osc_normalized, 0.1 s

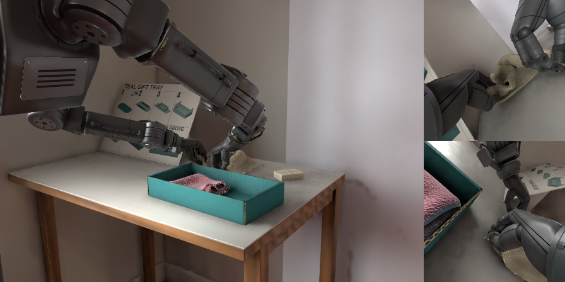R 609 -79 754, 1 5 -100, 21 98 5, 0, tips 14 42 99, 19 50 104, 3 51 104, -10 49 102, -23 50 92. L 661 32 760, 44 -13 -89, -86 24 -46, 0, tips 14 -39 101, 19 -51 105, 3 -49 104, -11 -46 102, -24 -48 92. Base. Camera -332 -656 1082, 82 53 -20, 54 -84 -1

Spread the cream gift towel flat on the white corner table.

[0.000, 0.000, 0.000, 0.000, 0.000, 0.000, 1.00, -0.001, 0.008, 0.003, 0.001, -0.007, -0.004, 0.005, -0.006, 0.000, 0.000, -0.007, 0.000, 0.000, 0.000, 0.000, -0.005, -0.002, -0.003, 0.000, 0.000, 0.000, 1.00, 0.000, 0.000, 0.000, 0.000, 0.000, 0.000, 0.000, 0.000, 0.000, 0.000, 0.000, 0.000, 0.000, 0.000, 0.000, 0.000, 0.000, 0.000]
